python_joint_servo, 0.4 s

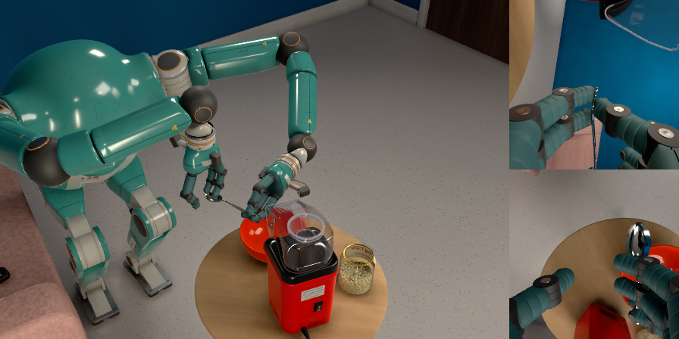R joints 146 29 -70 69 103 -105 -34, 544 80 220, -5 -1 -100, -33 94 0, 34, tips 0 -26 145, 12 25 147, -12 25 147. L joints 117 97 -96 109 30 34 -125, 600 162 168, 37 -92 -12, 9 -10 99, 0, tips 0 6 144, 12 -6 146, -12 -6 146. Torso joints 142. Camera 1370 -345 1024, -65 44 -62, 57 82 -2
right.servo_j([2.542, 0.498, -1.223, 1.206, 1.792, -1.836, -0.601])
right.gripper.move(0.034)
right.move_thumb(0.000, -0.026, 0.145)
right.move_index(0.012, 0.025, 0.147)
right.move_middle(-0.012, 0.025, 0.147)
left.servo_j([2.049, 1.693, -1.682, 1.908, 0.531, 0.590, -2.177])
left.gripper.move(0.000)
left.move_thumb(0.000, 0.006, 0.144)
left.move_index(0.012, -0.006, 0.146)
left.move_middle(-0.012, -0.006, 0.146)
torso.move(0.142)

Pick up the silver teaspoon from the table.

right.servo_j([2.506, 0.807, -1.237, 1.551, 1.881, -1.817, -0.559])
right.move_index(0.012, 0.025, 0.146)
right.move_middle(-0.012, 0.026, 0.147)
left.servo_j([2.127, 1.847, -1.682, 2.004, 0.385, 0.384, -2.131])
left.move_thumb(0.000, -0.015, 0.131)
left.move_index(0.012, 0.010, 0.137)
left.move_middle(-0.012, 0.010, 0.137)
